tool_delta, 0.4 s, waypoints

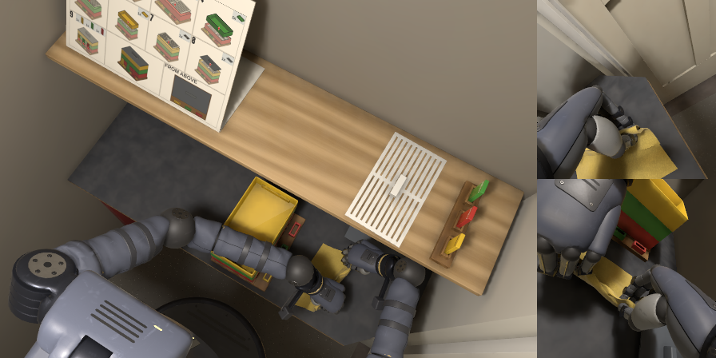R 272 1348 240, 0 100 0, -81 0 58, 0, tips 16 44 121, 21 58 124, 4 58 124, -12 56 122, -28 58 110. L 187 1360 134, 0 100 1, -88 0 47, 0, tips 15 -31 124, 21 -45 124, 4 -44 124, -12 -47 122, -28 -49 109. Base. Camera 2115, 2 94 35, 100 -3 0

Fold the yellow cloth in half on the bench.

R499484510500500501500t500502500i500498499m500500500r500501500l500501500 L500491508500500500500t501490497i500504498m500501499l500500500
